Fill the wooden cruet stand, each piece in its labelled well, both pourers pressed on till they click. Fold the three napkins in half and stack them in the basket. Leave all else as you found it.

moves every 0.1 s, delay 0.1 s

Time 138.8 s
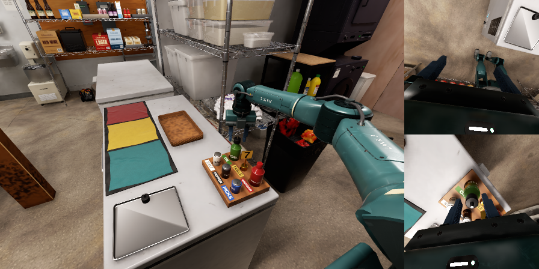C535 R536610394500600500600500493046e575548330 L400559265500600500591500541110e372525198 E476536

R499478499501499500500
R493469496
R485467491500499500500
R474478485499496500500
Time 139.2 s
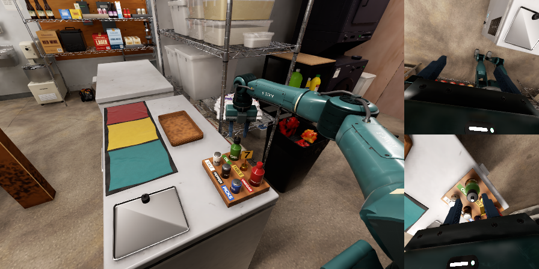C535 R534600392500600501600500494046e576544329 L400559265500600500591500541110e372525198 E476536

R465492481499493499500e493493502
R460501478500492500500
R459503477500493500500
R459504477500493500500
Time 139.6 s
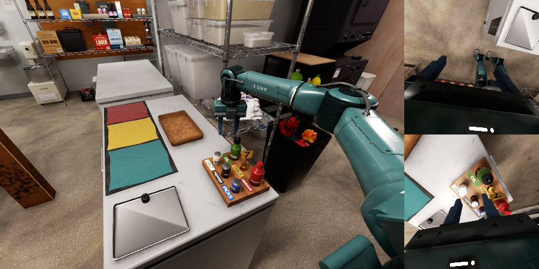C535 R520596384500600501600500503046e573542331 L400558265500600500591500541110e372525198 E476536

R460504477500493500500
R459504477500494500500
R459504477499494500500
R460504478499493501500
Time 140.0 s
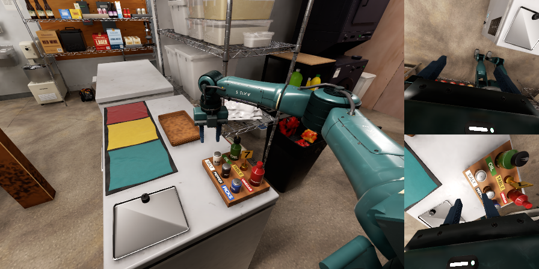C535 R503598374501600501599499512046e564543333 L400558265500600500591500541110e372525198 E476536

R460505477500493501500
R460505477500494500500
R460504477500494500500
R460504477500493500500
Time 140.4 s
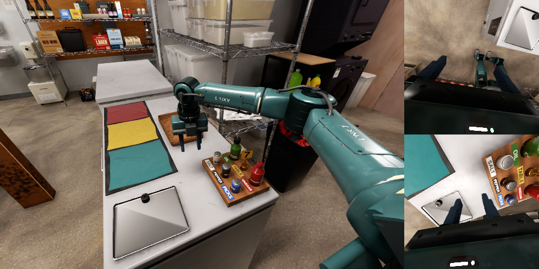C535 R486600364500600500598500522046e553544333 L400558265500600500591500541110e372525198 E476536

R460504478500493500500
R460504478500494500500
R460504477500494501500
R459504477500493501500
